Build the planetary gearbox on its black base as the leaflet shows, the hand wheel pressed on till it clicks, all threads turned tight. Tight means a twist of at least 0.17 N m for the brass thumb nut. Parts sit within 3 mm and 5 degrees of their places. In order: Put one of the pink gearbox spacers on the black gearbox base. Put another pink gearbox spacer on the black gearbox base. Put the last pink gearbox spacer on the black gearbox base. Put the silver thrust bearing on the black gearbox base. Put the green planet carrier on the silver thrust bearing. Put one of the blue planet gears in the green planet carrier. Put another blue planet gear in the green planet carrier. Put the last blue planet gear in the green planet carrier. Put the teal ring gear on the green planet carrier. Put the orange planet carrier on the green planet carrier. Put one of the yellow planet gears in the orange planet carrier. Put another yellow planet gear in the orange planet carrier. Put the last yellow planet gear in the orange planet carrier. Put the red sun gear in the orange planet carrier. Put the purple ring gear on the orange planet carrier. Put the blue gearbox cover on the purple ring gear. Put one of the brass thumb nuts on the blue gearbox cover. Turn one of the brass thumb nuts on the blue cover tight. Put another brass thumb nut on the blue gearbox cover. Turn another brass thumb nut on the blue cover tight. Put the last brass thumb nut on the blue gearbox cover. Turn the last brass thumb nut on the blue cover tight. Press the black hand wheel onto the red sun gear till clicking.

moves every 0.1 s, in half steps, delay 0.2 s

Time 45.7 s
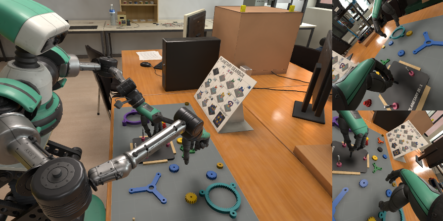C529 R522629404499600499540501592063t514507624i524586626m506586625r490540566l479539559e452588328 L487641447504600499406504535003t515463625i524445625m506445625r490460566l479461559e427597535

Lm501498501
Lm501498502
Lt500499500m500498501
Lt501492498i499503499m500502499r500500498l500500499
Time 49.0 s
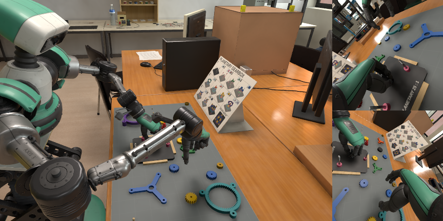C529 R522629404499600499540501592063t514507624i524586626m506586625r490540566l479539559e452588328 L486653447505600498407505535000t515460623i523449623m505452622r489457556l478458551e425603534

Lt500495499i500499501m500496502
Lt501490497i500501500m500498501
L499532503t502484494i499504499m500501500
R503502503 L499530503t502485494i499503499
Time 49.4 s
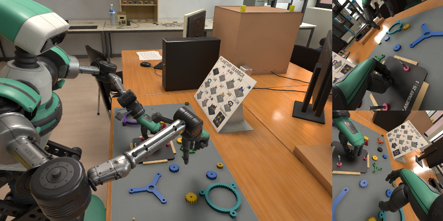C529 R522629404499600499540501592063t514507624i524586626m506586625r490540566l479539559e452588328 L487653447505600498407505535000t515460623i523449623m506451621r489457556l478458551e425603534

R504504516 L499516503t501495498i500495502m501492503r500501502l501500501
R504506535 L499494503t500515501i502480503m501476505r500501503l501502503
R502506562e523498529 L501456502501500502500t499530502i501470502m501470504r500502508l501502506e508474503
R500506582e531496543 L504418500499500498500t499530501i501471500m500472502l500501504e510458504
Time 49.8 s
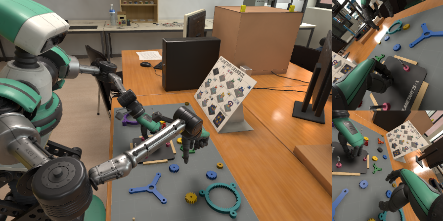C529 R522630406499600500540501591063t514507624i524586626m506586625r490540566l479539559e453588329 L486653447504600499406504535000t516459623i523447624m506449622r490458557l478459552e425603534

R498504598501500497500 L516404506499502498500t500518500i499484499m500484499r500501505l500500502
R498508603 L533414516500504500500m500493500l500500502
R498524598502500499500 L564448534501508502500t500502500i500499500r500500502
R499542585 L589482545501510502500r500500501
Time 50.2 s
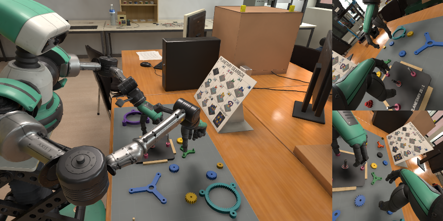C529 R523631424500600500540500592063t514507624i524586626m506586625r490540566l479539559e459588338 L489637448504600499407504536059t515490624i524416625m506416625r490459565l478460557e427596535

R499564550 L600498551501510502500l501500501
R499574518e501524513 L600500551501510502500e517488484
R498566501 L599506549503510501500
R499544498 L599516549502510499500l500500501
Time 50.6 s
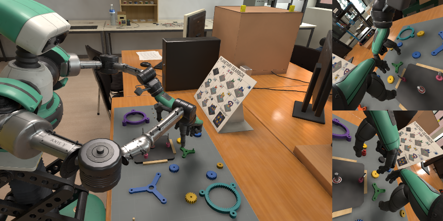C529 R523641439499600500540500592063t514508624i524586626m506586625r490540566l479539559e464592349 L507633458502600499409502542061t515491624i524415625m506415626r490459566l479461559e429592534

R499524498 L595532549500508500500
L592544548500508500500
L581554542503508501500
L569558534502506499500
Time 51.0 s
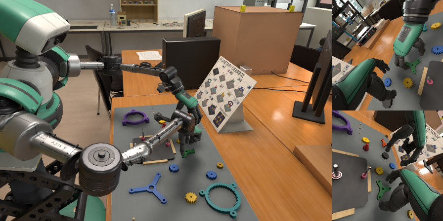C529 R522649438500600500540500592063t514508624i524586626m506586625r490540566l479539559e463596350 L527637468501600500412500548061t515491624i524415625m506415626r490459566l478461560e434592527

L543554521
R500500500 L519546509
L503528503
hold
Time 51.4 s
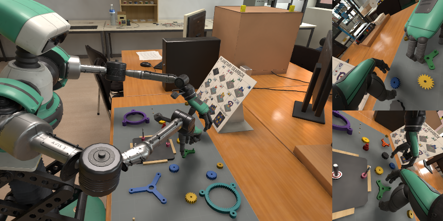C529 R522649438500600500540500592063t514508624i524586626m506586625r490540566l479539559e463596350 L540648475500600501414500551061t515491624i524415625m506415626r490459566l478461560e440595517

hold
hold
hold
R500516500
R500530500502502499500
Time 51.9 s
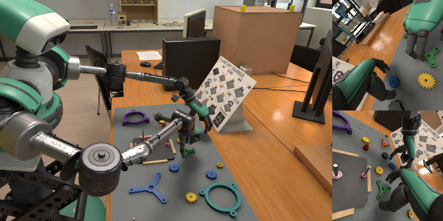C529 R522649438500600500540500592063t514508624i524586626m506586625r490540566l479539559e463596350 L540650475501600501414500551061t515491624i524415625m506415626r490459566l478461560e440597516

R500534500
R499528498
R498516501
R498506501
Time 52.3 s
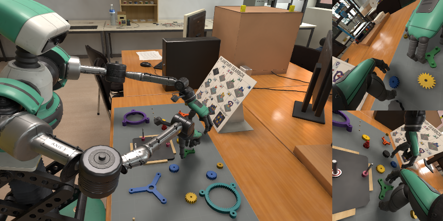C529 R523654438500600501541499591063t514508624i524586626m506586625r490540566l479539559e463598350 L540650475501600501414500551061t515491624i524415625m506415626r490459566l478461560e440597516

hold
Rt501501500
Rt501504500i500498500m500497500
R500502500t501506500i500496500m500495500
Rt501506500i500495500m500495500
Rt500506500i500495500m500495500
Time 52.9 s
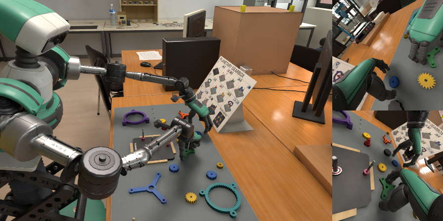C529 R522656438500600501541499591063t514508624i524585626m506585625r490540566l479539559e462599350 L540650475501600501414500551061t515491624i524415625m506415626r490459566l478461560e440597516

Ri500495500m500495500
Rt500506500i500495500m500495500
Ri500495500m500495500
Rt500506500i500495500m500495500
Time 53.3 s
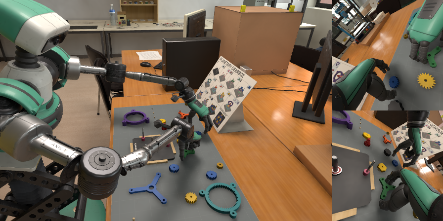C529 R522656438500600501541499591054t515510624i524579626m506579625r490540566l479539559e462599350 L540650475501600501414500551061t515491624i524415625m506415626r490459566l478461560e440597516

Rt500502500i500499500m500499500
Rt501507500i500498499m500499499
R500500500t501512500i500496499m500497499r500500497l500500497
R500484500t501515499i499495499m500495499l501500497
R498464501t501514499r500500497
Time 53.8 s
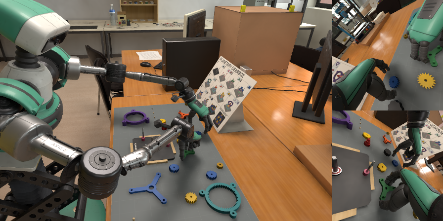C529 R522656438500600501541499591050t515510624i524575625m506575625r490540566l479539559e462599350 L540650475501600501414500551061t515491624i524415625m506415626r490459566l478461560e440597516

R492432501500504500500i500494500m499494499r500500497l501501498
R482414503500510500500i500493499l500500498e503458481
R464412507500520500500r500500497l500500498
R446430510500528500500r500500497l500500498
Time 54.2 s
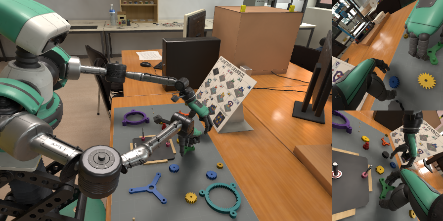C529 R522649438500600501542499591048t515512624i523575625m507575625r491540562l479540556e463596349 L540650475501600501414500551061t515491624i524415625m506415626r490459566l478461560e440597516

R439460510498540501500
R440484512498550501500i500494499r499501498l500501498
R432496514501556502500
R424498515501558502500
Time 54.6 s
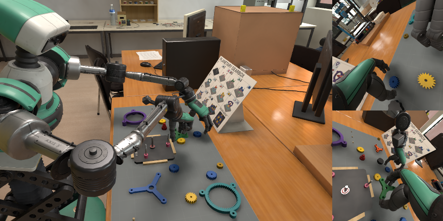C529 R512634440501600500559499580048t515512624i524575625m506575625r491540559l479540553e462589344 L540650475501600501414500551061t515491624i524415625m506415626r490459566l478461560e440597516

R420500516501558502500r500501499l500501499
R423502517500558500500
R433504515500554500500
R445506513499546503500t500513498r500501499e517504549
